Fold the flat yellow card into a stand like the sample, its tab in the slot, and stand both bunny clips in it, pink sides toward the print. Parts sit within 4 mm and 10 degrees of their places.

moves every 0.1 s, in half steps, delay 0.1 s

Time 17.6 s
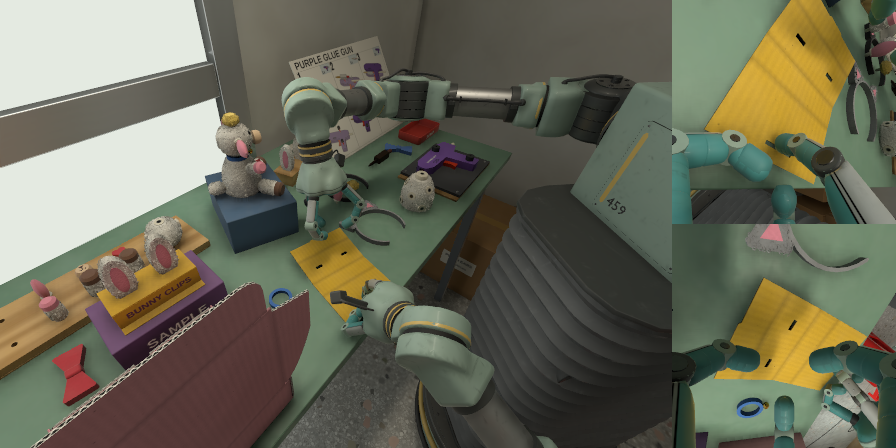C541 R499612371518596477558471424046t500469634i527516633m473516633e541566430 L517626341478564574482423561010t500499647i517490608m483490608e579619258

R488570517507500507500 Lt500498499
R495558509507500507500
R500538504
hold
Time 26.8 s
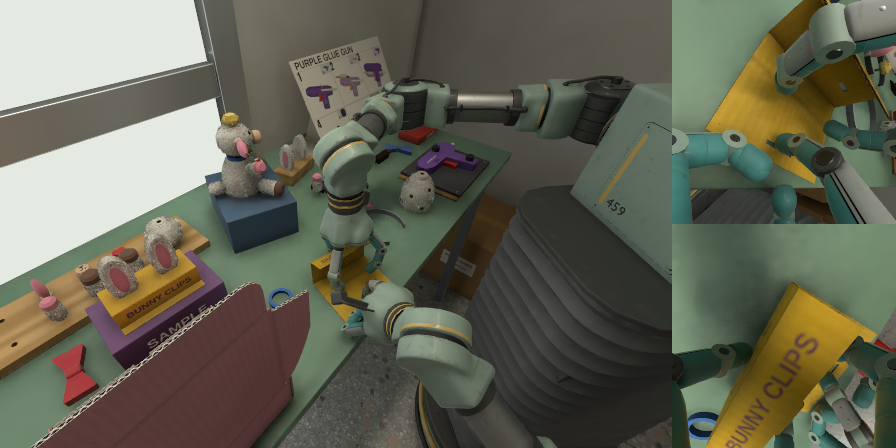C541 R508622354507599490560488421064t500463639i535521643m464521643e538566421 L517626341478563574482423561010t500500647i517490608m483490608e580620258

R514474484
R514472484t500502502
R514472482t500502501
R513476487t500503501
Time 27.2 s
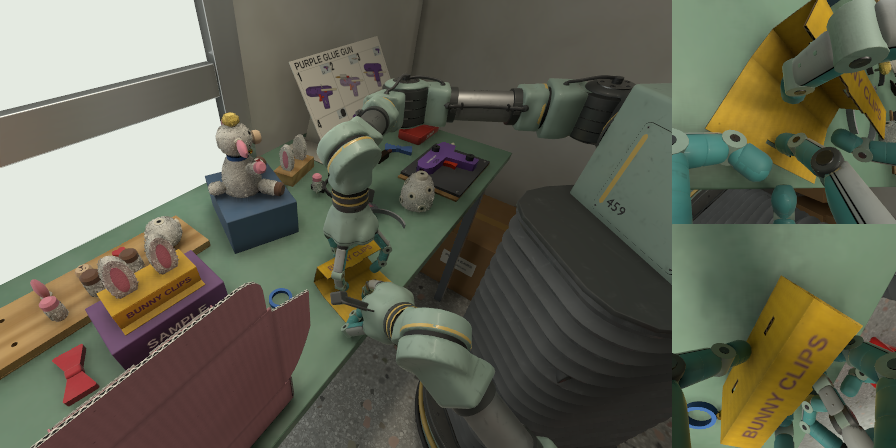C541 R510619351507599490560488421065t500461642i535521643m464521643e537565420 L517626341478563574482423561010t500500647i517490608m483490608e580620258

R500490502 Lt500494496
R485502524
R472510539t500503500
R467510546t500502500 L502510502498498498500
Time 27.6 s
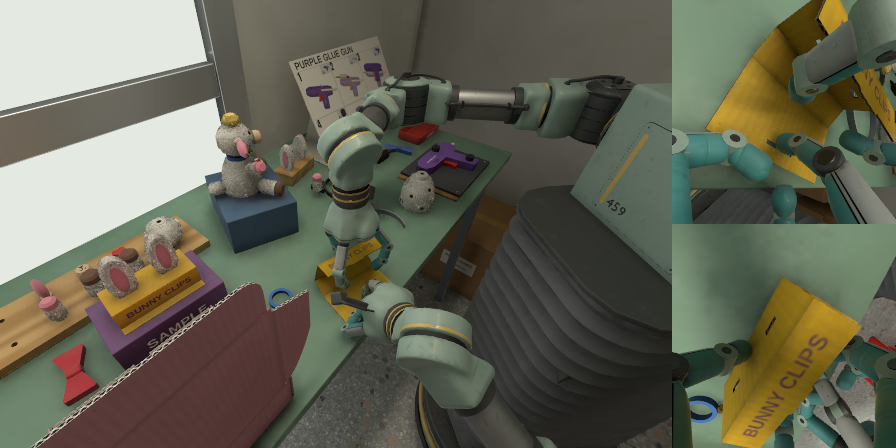C541 R510618352507599490560488421065t500462643i535521643m464521643e537564420 L517626341478563574482423561010t500500647i517490608m483490608e580620259

R469508544t500501500 L502496502498490498500
R472506539t500499500 L506484501498482498500
R481502528t500497501 L515482490498482498500
Rt500496501 L524484481
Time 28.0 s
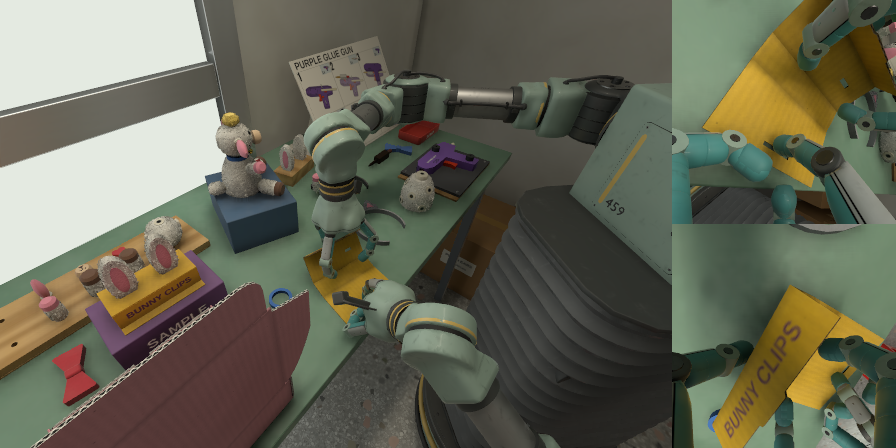C541 R504620359508599490560488421064t500462643i535521643m464521643e538564424 L517626341474564572478423560012t500496644i517490608m483490608e580620259

L522496479t500503502
L515506488t500505503
L508514495t500505503
L502516500
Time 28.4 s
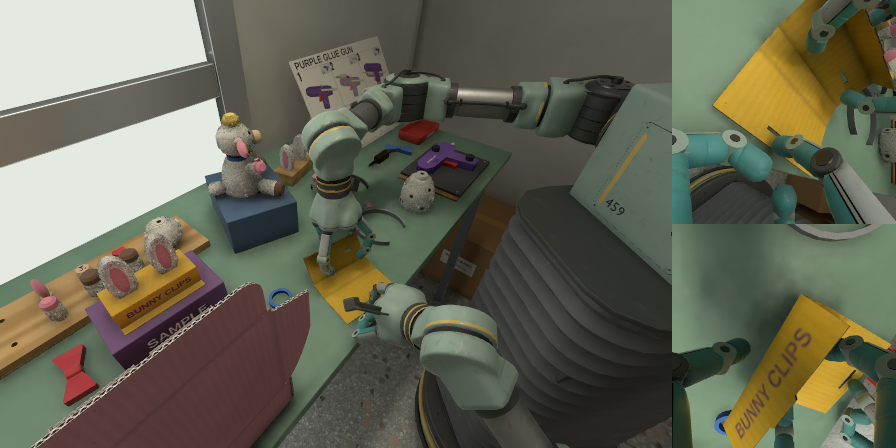C541 R503620360507599490560488421066t500459643i535521643m464521643e538564425 L520625338471564571476424560011t500498646i517490608m483490608e583621256

L502512500
L502510500500500500500t500501500
hold
L502506502t500498499
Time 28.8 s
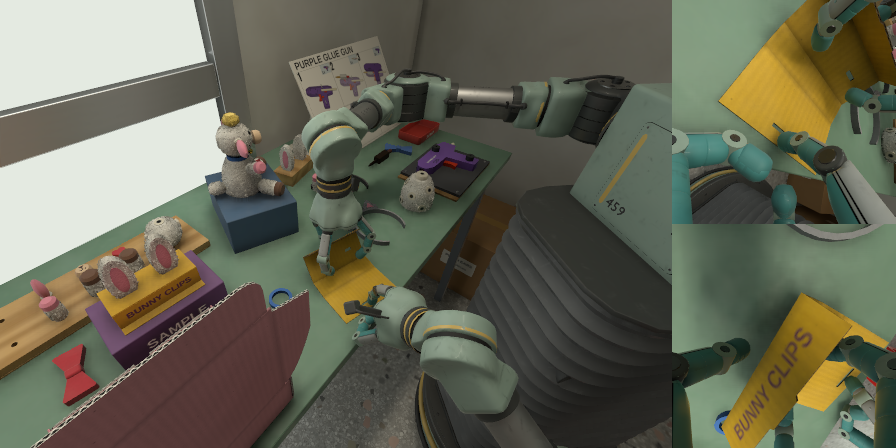C541 R503620360507599490560488421066t500459644i535521643m464521643e538564425 L520627338471564571476423559011t500502648i517490608m483490608e584622256

Lt500496499
hold
R507496493 Lt500495498
R516490480
R521484472i501500501m499500501 Lt500495497
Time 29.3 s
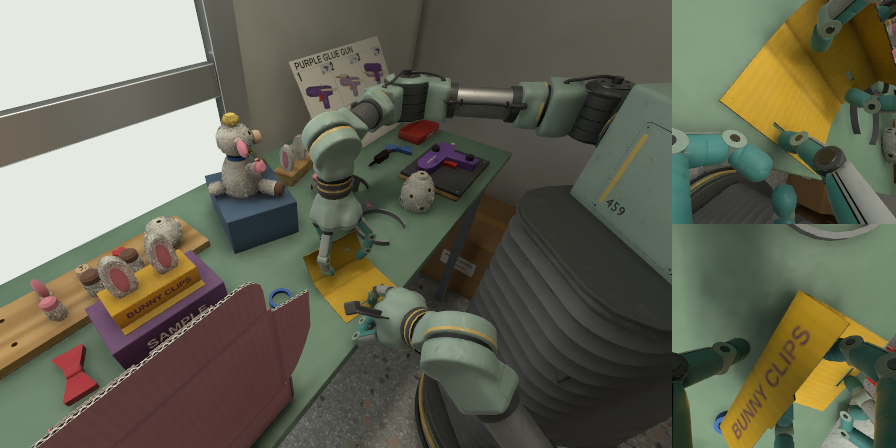C541 R504620360507599490560488421066t500459644i535521643m464521643e538564424 L520627338471564571476423559011t500502648i517490608m483490608e584622256

R523480471 Lt500494497
R521478475t500498502i502501502m498501502
R520478478t500498503 Lt500494497
R519480476t500496503i502501502m498501502 Lt500493496
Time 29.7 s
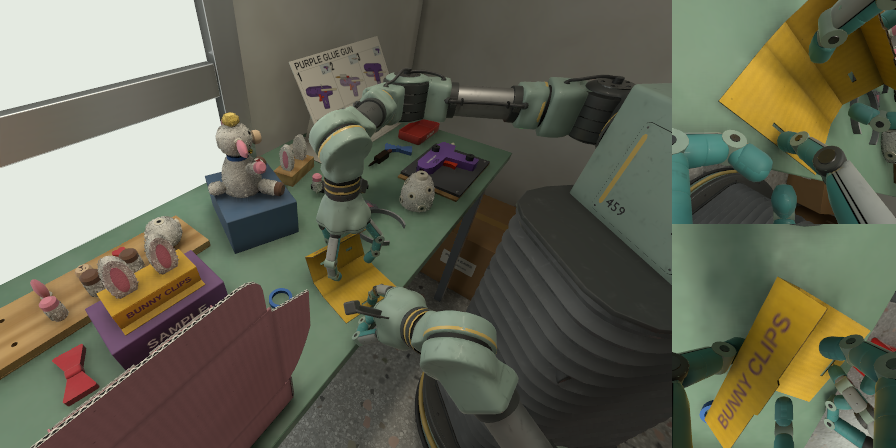C541 R507617356507599490560488421069t500458644i537521644m463521644e538563422 L520627338471564571476423559011t500502648i517490608m483490608e584622256

R519484476t500497503
R519486476498500498500
R519486476496500496500 Lt500493496
R520488478493500495500t500502500
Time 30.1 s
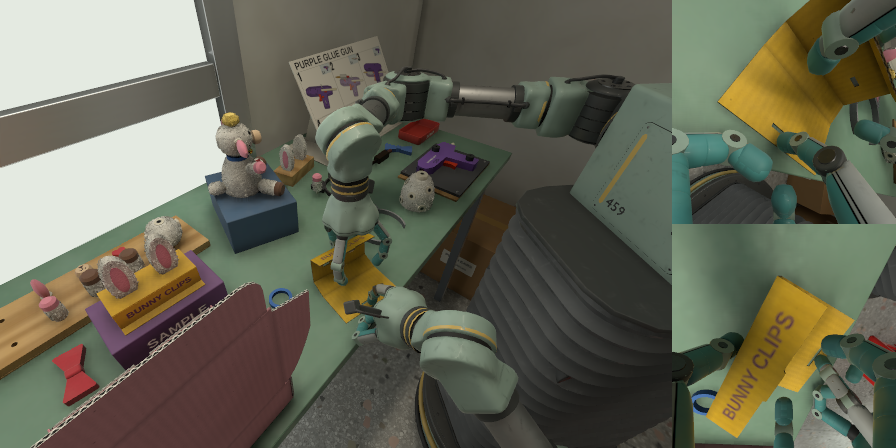C541 R510615352507599490560488421076t500452648i539522646m461522646e537561420 L520626338471564572477423559010t500501647i517490608m483490608e584622256

R518492480491500493500t500503499 Lt500492496
R516496482491500493500t500504499
R514496482491500493500
R514496482491500493500t500504499
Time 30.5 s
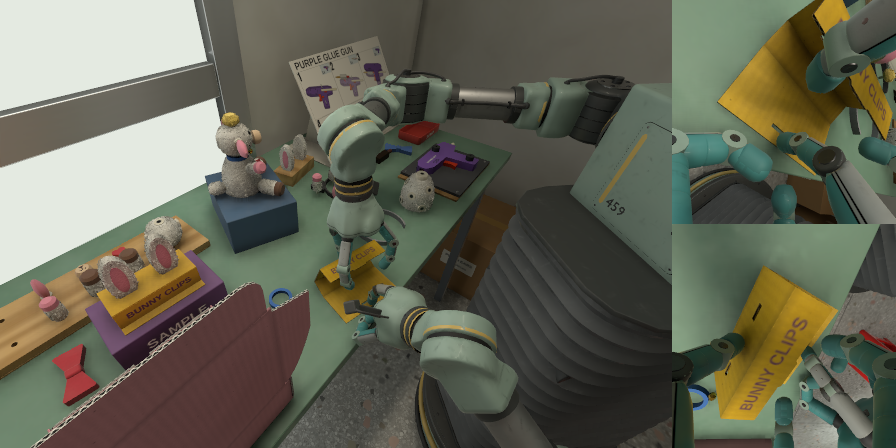C541 R513613348511598485559482421075t500453647i539522646m461522646e537562419 L520626338471564572477423559010t500501647i517490608m483490608e584622256

R514496482491500493500t500504499 Lt500492495
R514498484491500493500
R512498485489500493500t500504499
R511500489491500495500
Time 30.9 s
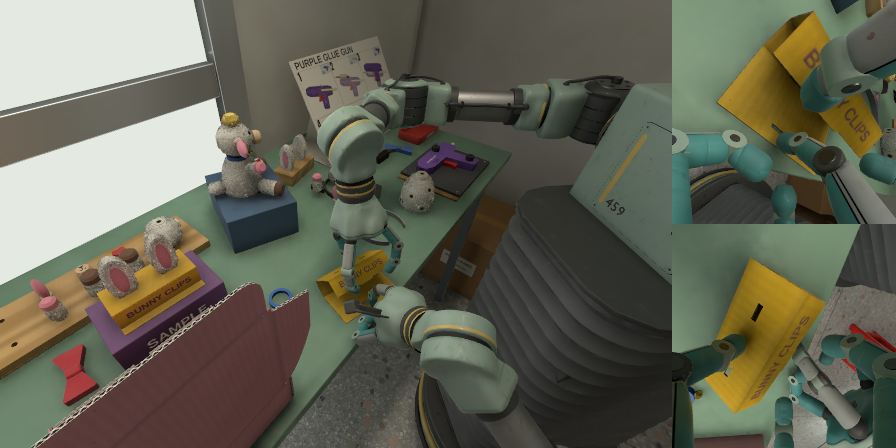C541 R515613345515597481558476422074t500455647i539522646m461522646e537564419 L520626338471564572477423559010t500501647i517490608m483490608e584622256

R507500493 Lt500491495
R506500495498500498500
hold
hold
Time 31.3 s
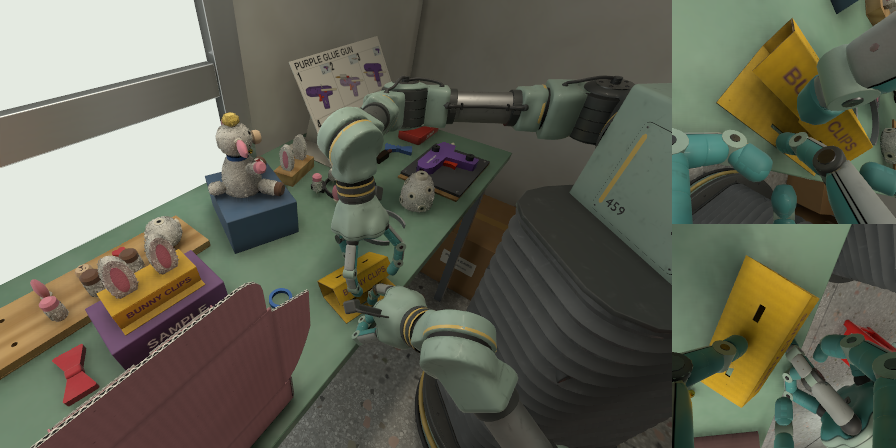C541 R516613344516596478558473423073t500456646i539522646m461522646e537566419 L520626338471564572477423559010t500501647i517490608m483490608e584622256

hold
Rt500501500
hold
R504502498496500498500
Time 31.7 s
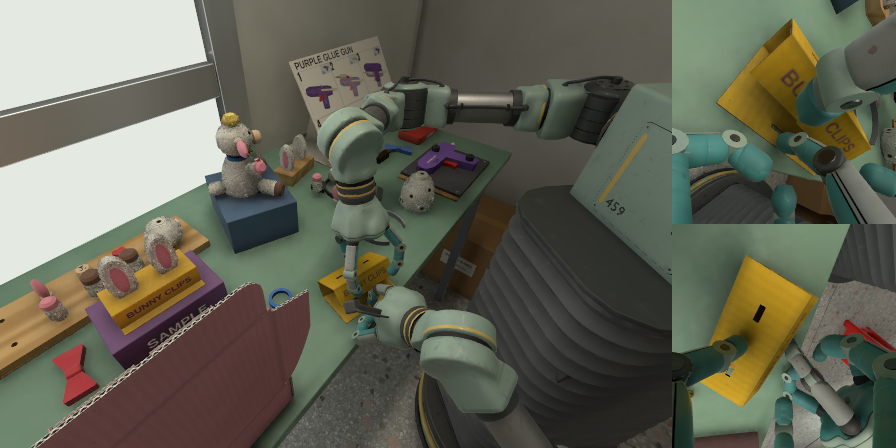C541 R516613344517596478558472423073t500456646i539522646m461522646e537566419 L520626338471564572477423559010t500501647i517490608m483490608e584622256

R506504495496500496500 L502504500
R506504495496500496500 Lt500490495
R507504493
R507504491498498498500 L504506498
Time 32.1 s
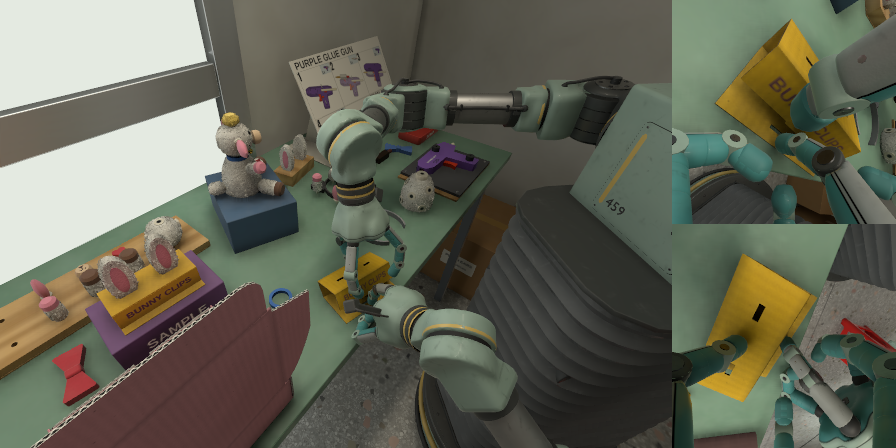C541 R516613344518596476557470424073t500456646i539522646m461522646e537567419 L520626338471564572477423559010t500499647i517490608m483490608e584622256

R509506491
R507506493t500501500 Lt500492495
R506506495t500501501
R507504493
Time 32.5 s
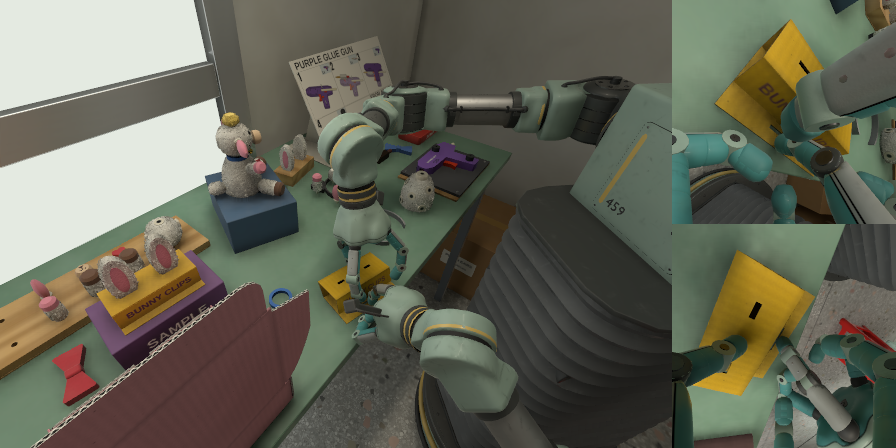C541 R517614343518595476558470424074t500455646i539522646m461522646e537568419 L520626338471564572477423559010t500499647i517490608m483490608e584622256

R509504489t500501501 Lt500493495
R513504487
R514504484
Rt500504500 Lt500494496
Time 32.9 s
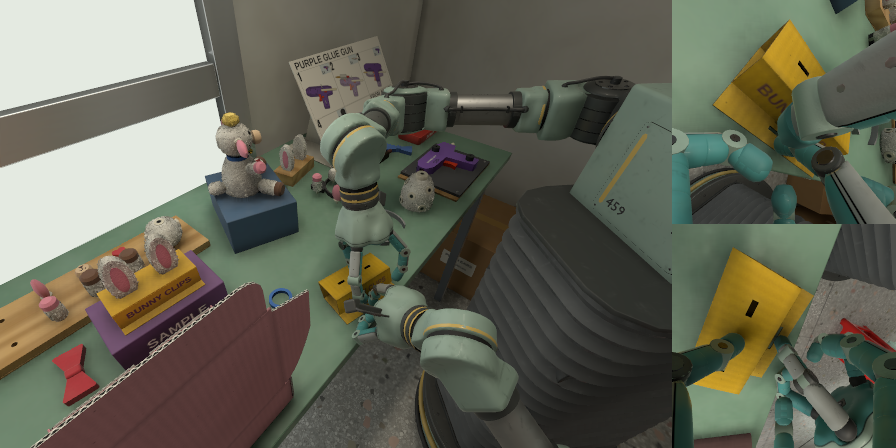C541 R518614342518596477558471424075t500453647i539522646m461522646e537568418 L520626338471564572477423559011t500498646i517490608m483490608e584622256

Rt500505500
Lt500495497
Rt500505500
hold
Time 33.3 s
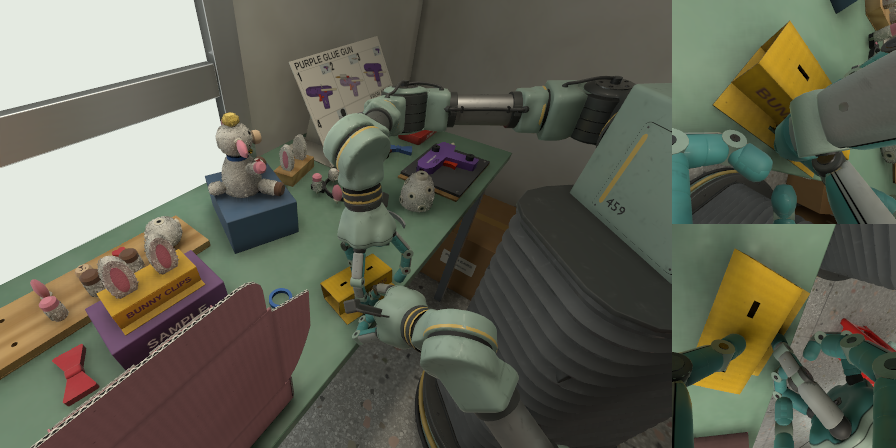C541 R518614341517596477558471424074t500455647i539522646m461522646e537567417 L520626338471564571477423559010t500499646i517490608m483490608e584622256

Rt500504500 Lt500495498
Rt500502500
hold
Rt500498500 Lt500496498
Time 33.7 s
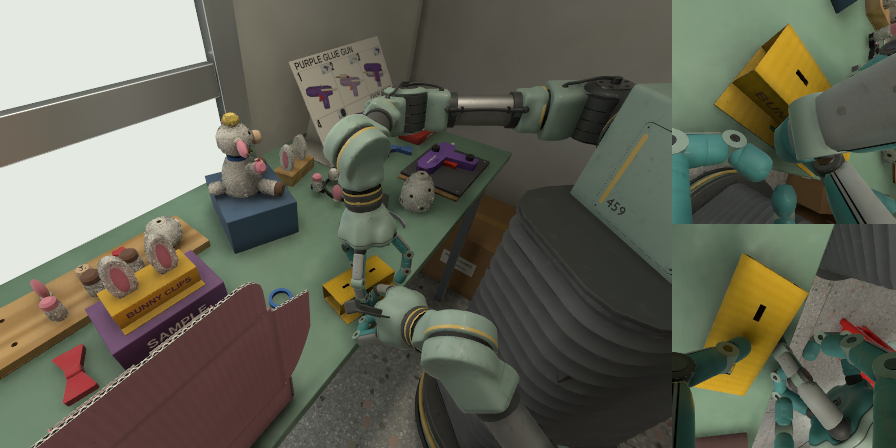C541 R519614340518596477558471424071t500459646i539522646m461522646e537568417 L520626338471564571476423559010t500499646i517490608m483490608e584622256

Rt500497501
Rt500496501
R502506498t500495501
R504506496498502498500
R507506491t500494501 L500510500
R509506487t500494502
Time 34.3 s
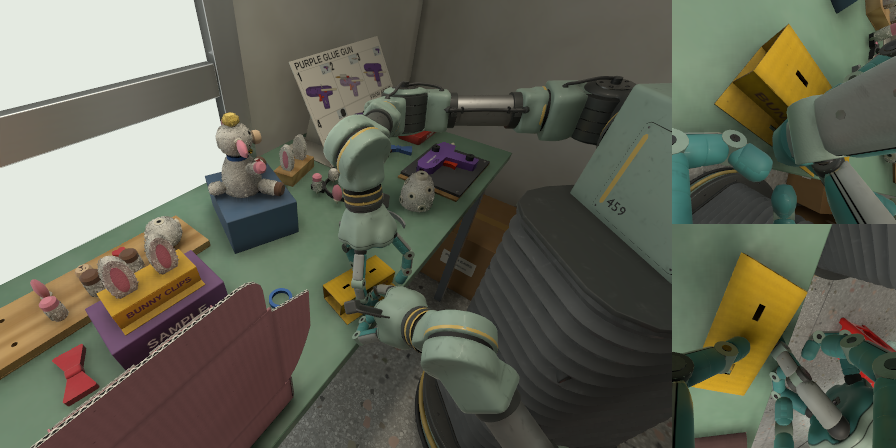C541 R519614340518596476558470424072t500458646i539522646m461522646e537568417 L520626338471564571476423559010t500499646i517490608m483490608e584622256

R511506487 Lt500497498
Rt500495502
L500510502
R502508498
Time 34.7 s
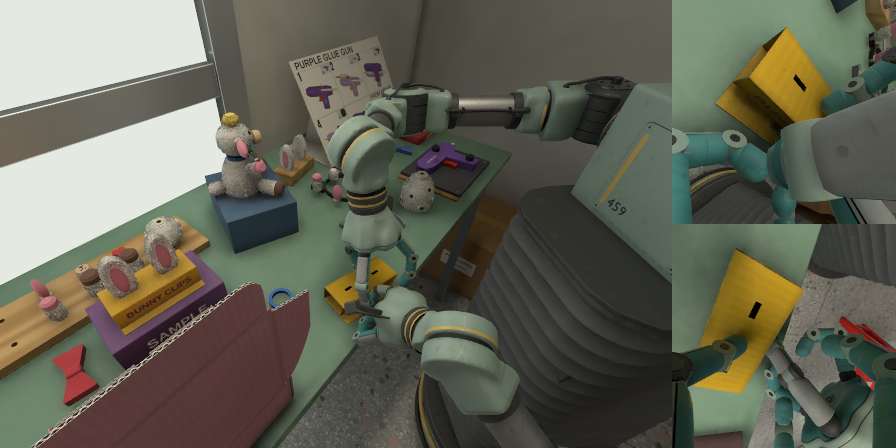C541 R520613338517596476557471424074t500455647i539522646m461522646e537568416 L520626338471564572477423559009t500500647i517490608m483490608e584622256

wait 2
R500508502 L500500500
R498506504498502496500 L502492498
L504490496
R498506502t500496500 L506492495
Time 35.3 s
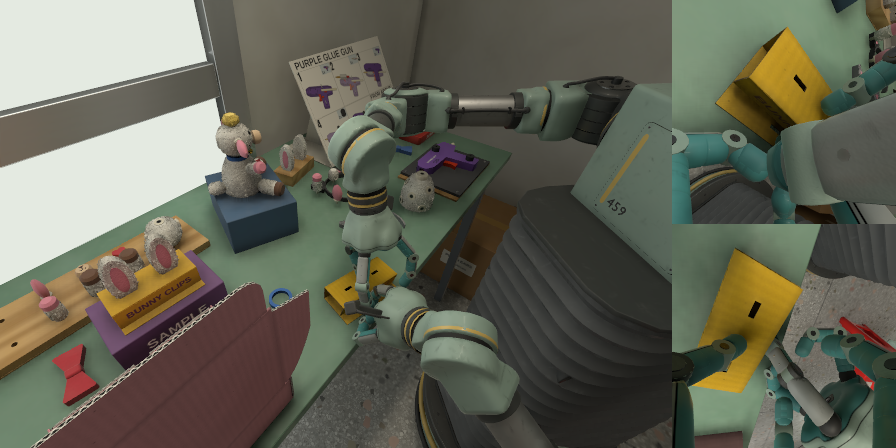C541 R520613338517596477557471424074t500455647i539522646m461522646e537568416 L520626338471564572476423559009t500500647i517490608m483490608e584622256

L506500495
L504508498t500501501
R502502500 L502510500t500503502
R502498500 Lt500503502
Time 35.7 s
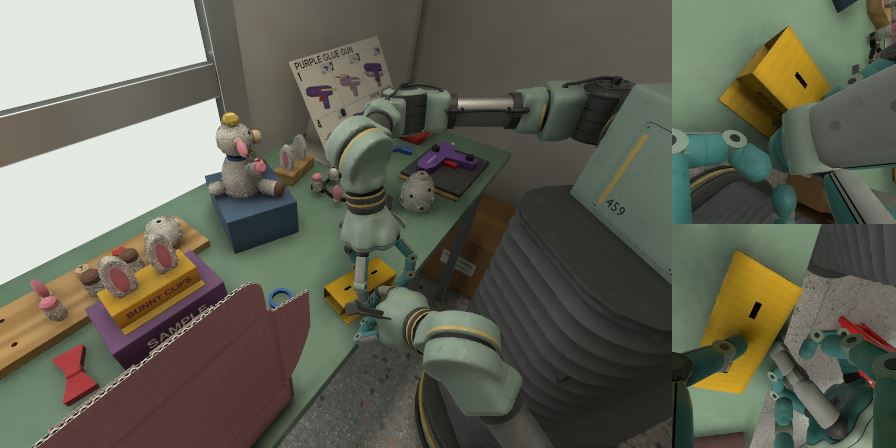C541 R520613338518595476557470423073t500456646i539522646m461522646e537568416 L520626337471564571476423559012t500497645i517490608m483490608e584621255

R502496500 L500508502t500503502
R502496500
R502496500498500500500
R502496500
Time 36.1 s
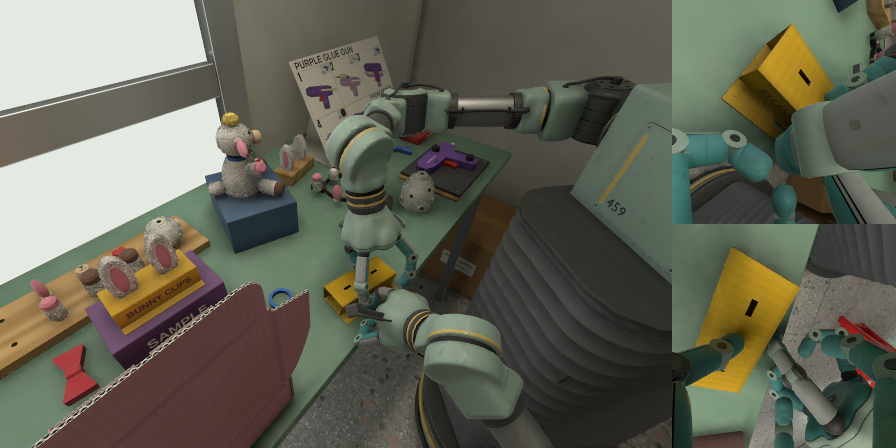C541 R520613338518595476557470423075t500453647i539522646m461522646e537568416 L520626337471564571476423559010t500500647i517490608m483490608e584622254

Rt500501500
R500496502t500502500
R500500502t500503500
R500504502
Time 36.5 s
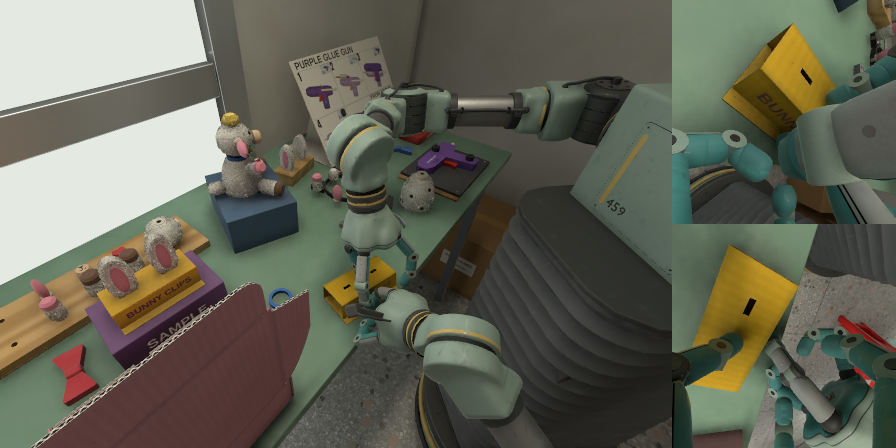C541 R520613338518595476557470423076t500452647i539522646m461522646e537568416 L520626337471564571476423559010t500501647i517490608m483490608e584622254

R502506500t500502500 L502500504502500500500t500499499
R502506500 L500494504504500502500
Rt500502500 L500492504506500501500
L498492504508500503500t500499500
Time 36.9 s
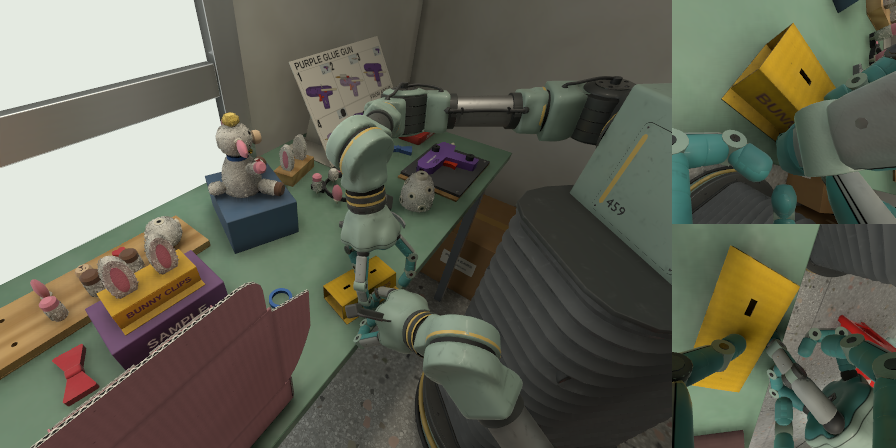C541 R520613338518595476557470423074t500455647i539522646m461522646e537568416 L520626337471563572476423559010t500501647i517490608m483490608e585622255

L498494504508500503500
L498496504506500503500
L498498504504500504500
L498498504t500503501
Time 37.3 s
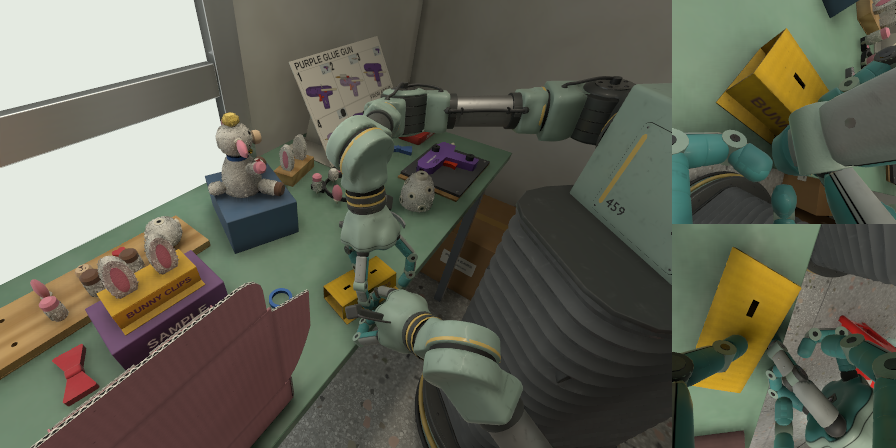C541 R520613338518595476557470423073t500456647i539522646m461522646e537568416 L520626337470560574477420555011t500498646i517490608m483490608e586624255

R504504498
Lt500504502
R504500500t500499500 L504496498t500504503
R502496500 L507492491t500505503
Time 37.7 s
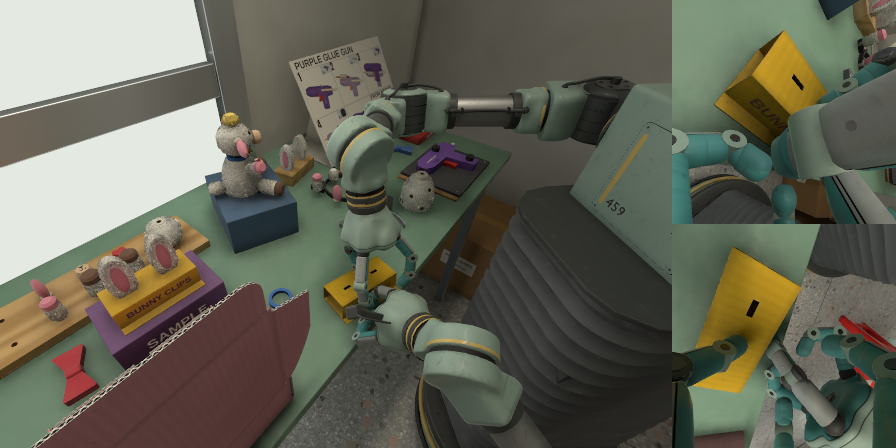C541 R520613338518595476557470423073t500456647i539522646m461522646e537568416 L520626338470559575478419554011t500497645i517490608m483490608e586624256

R502490502 L511490489t500505503
R500484502 L511490489
L509492493t500499499
R502490502
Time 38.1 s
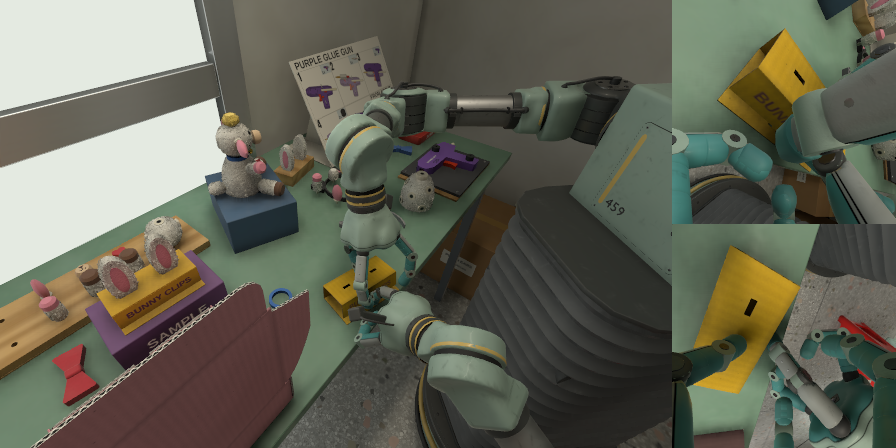C541 R520612338518595476557470423074t500455647i539522646m461522646e537567416 L521625336470559575478419554011t500502648i517490608m483490608e587624254

Lt500498499
hold
hold
hold
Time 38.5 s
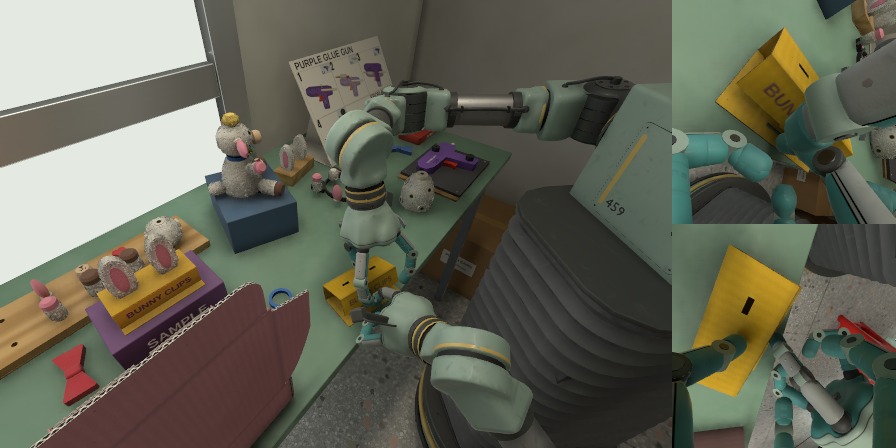C541 R520611338518595475557469424074t500455647i539522646m461522646e537567417 L521624336470559575478419554010t500500647i517490608m483490608e587624254

hold
Rt500501500
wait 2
R502498502
R501500506
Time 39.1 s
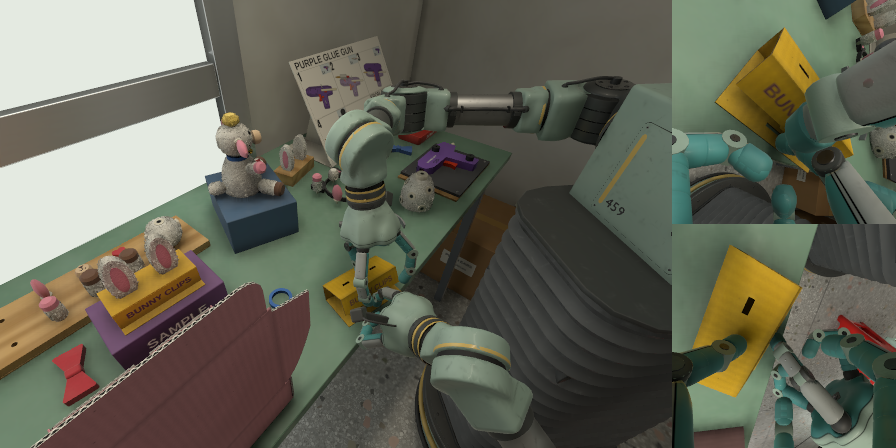C541 R520611338518595475557469424074t500455647i539522646m461522646e537567417 L521624336470559575478419554010t500500647i517490608m483490608e587624254

R497502508 L502498502494500497500
R497502508e502512502 L502500502487500493500
L500504502487500495500
R500500504t500499500 L500508500492500497500
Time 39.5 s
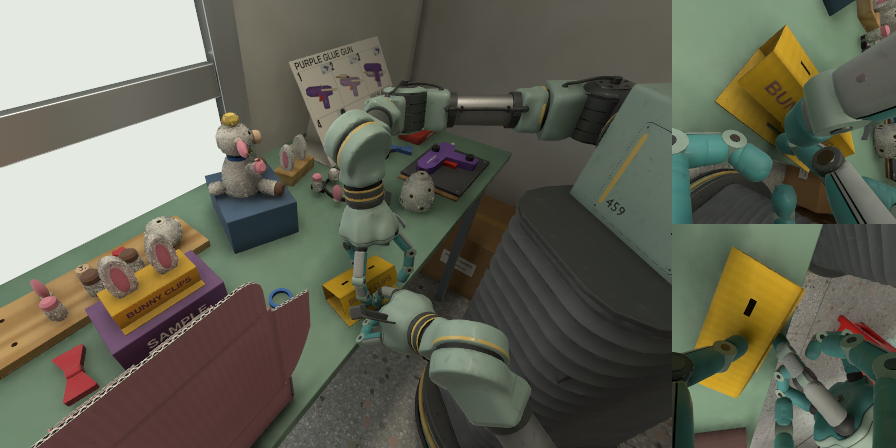C541 R519612340518595475557469424073t500456646i539522646m461522646e537567417 L521624336471562573477422558010t500500647i517490608m483490608e586622253

L502514500
Rt500498500 L502514500
hold
hold
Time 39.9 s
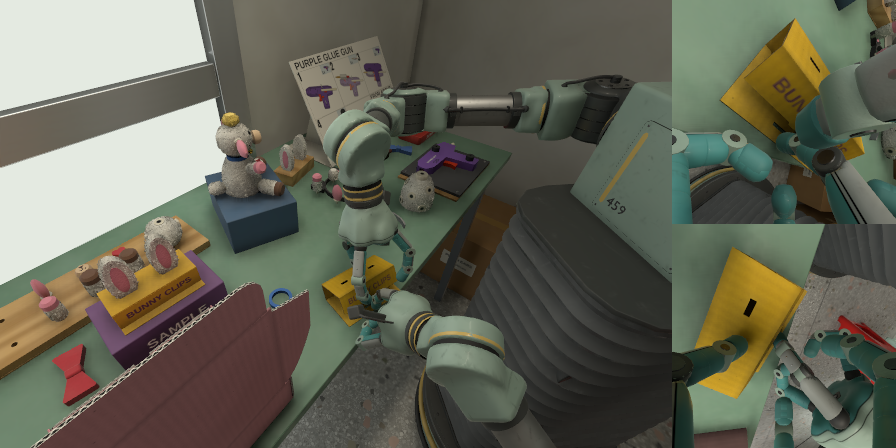C541 R519612340518595475557469424073t500456646i539522646m461522646e537568417 L521626336471564571476423559010t500501647i517490608m483490608e585621253

Rt500499501
Rt500499501 Lt500498499
hold
Lt500497498
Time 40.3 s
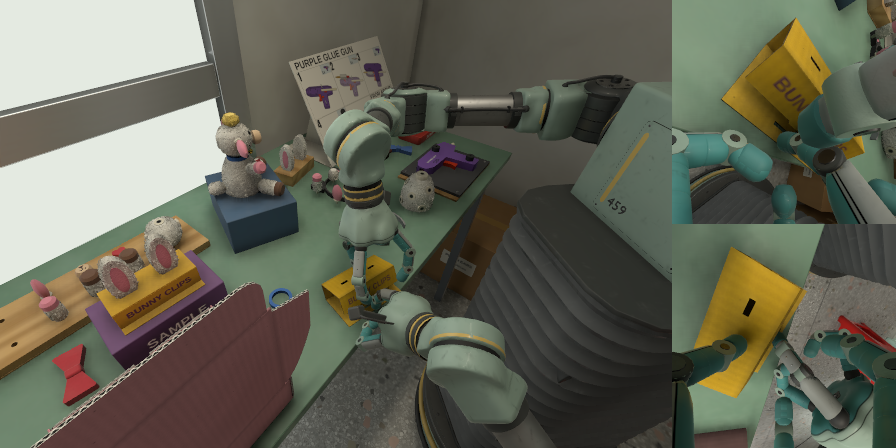C541 R519612340518595475557469424074t500455647i539522646m461522646e537568417 L521626336471564571476423559010t500502647i517490608m483490608e585621253

hold
R502502500
R504506498 L500506502t500496498
R506510497
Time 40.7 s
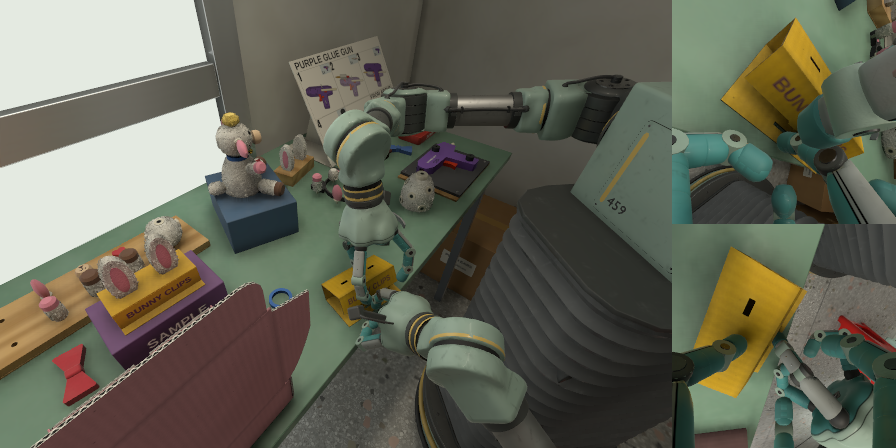C541 R519612340518595475557469423074t500455647i539522646m461522646e537568417 L521626336471564571476423559010t500502647i517490608m483490608e585621253

R506510495
R506508495 Lt500495498
R506508495
R506506495t500499499
